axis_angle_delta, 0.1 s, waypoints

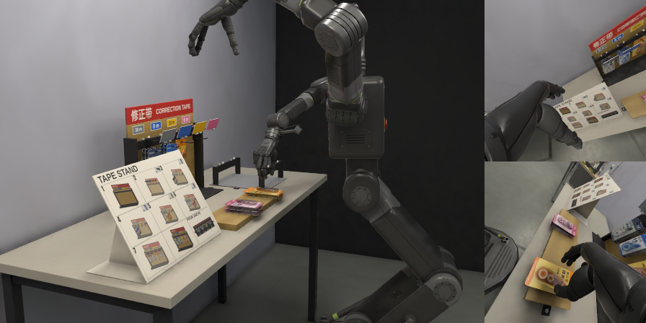R 339 -182 104, 0 0 -100, 30 95 0, 49, tips 15 15 124, 24 79 126, 7 79 125, -10 40 66, -21 39 59. L 369 365 567, 0 0 -100, -100 0 0, 96, tips 15 12 123, 21 -106 124, 4 -106 125, -13 -107 122, -28 -104 102. Base. Camera -78 1749 542, 26 -95 -19, -97 -26 -1

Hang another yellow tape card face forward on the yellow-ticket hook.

right position: 0.0 0.0 -3.0; gripper: 4.9; thumb: 0.0 0.0 0.0; index: 0.0 0.0 0.0; middle: 0.0 0.0 0.0; little: -0.1 0.0 -0.1
left position: 0.1 0.1 0.0; rotation: 0.82 -0.56 -0.09 0.1
base: 0.0 0.0 0.0
